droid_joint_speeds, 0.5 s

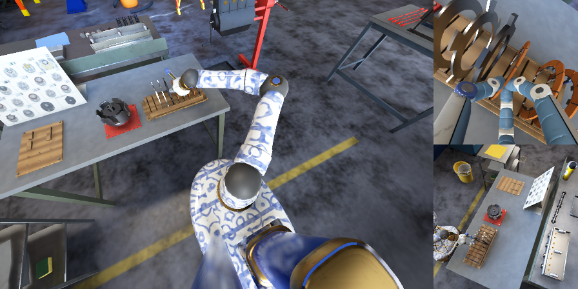R joints 55 76 86 107 69 -47 -28, 680 27 113, 69 20 -70, 13 -98 -15, 0, tips 0 -9 146, 4 4 146, -5 4 145. Torso joints 533. Base. Camera -3 121 688, 42 -21 -88, -45 -89 0

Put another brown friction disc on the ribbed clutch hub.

[-0.14, -0.10, -0.06, 0.03, -0.16, -0.24, 0.29, 0.63, 0.000, 0.000, 0.000, 0.000, 0.000, 0.000, -0.001, 0.000, 0.003, 0.000, 0.000, 0.000, 0.000]
